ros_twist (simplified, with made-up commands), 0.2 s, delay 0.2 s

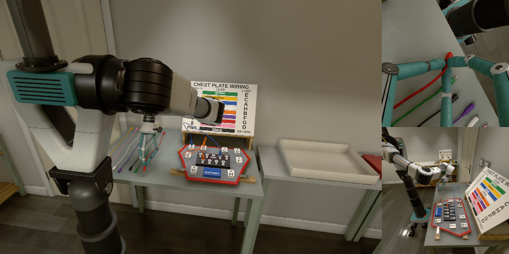R 385 -30 909, -50 -1 -87, -45 86 25, 3, tips 0 -7 200, 9 4 201, -5 5 201. Base. Camera -415 -365 1549, 88 12 -46, 14 -99 2

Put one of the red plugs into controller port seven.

twist: {linear: {x: -0.036, y: -0.105, z: 0.218}, angular: {x: 0.00, y: 0.00, z: 0.00}}
gripper: {position: 0.000}
thumb: {thumb_x: 0.000, thumb_y: 0.000, thumb_z: 0.000}
index: {index_x: 0.000, index_y: 0.000, index_z: 0.000}
middle: {middle_x: 0.000, middle_y: 0.000, middle_z: 0.000}
cmd_vel: {linear: {x: 0.000, y: 0.000}, angular: {z: 0.00}}
